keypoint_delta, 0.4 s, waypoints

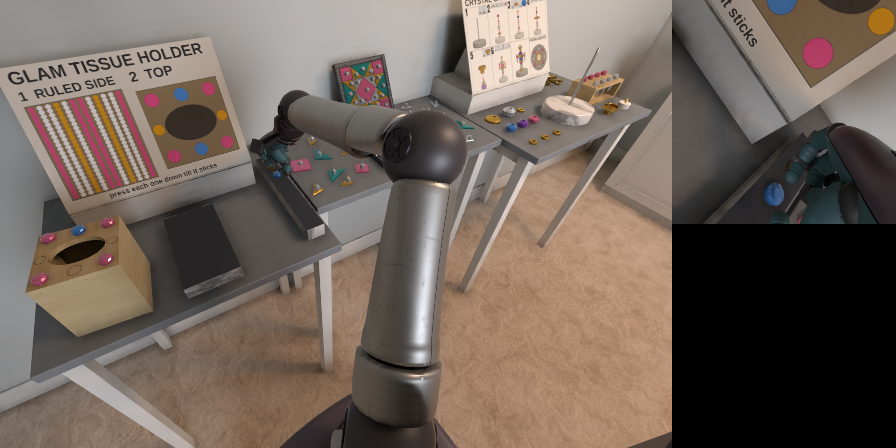R -153 518 712, 9 99 9, -75 1 66, 14, tips 17 26 106, 17 68 108, 7 43 74, -10 40 66, -22 39 59. Base. Camera 578, 0 71 70, 100 0 0

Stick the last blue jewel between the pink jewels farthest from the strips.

R502516514500500501500500502t500500500i500500500m500500500r500500499l500500500 B500500500
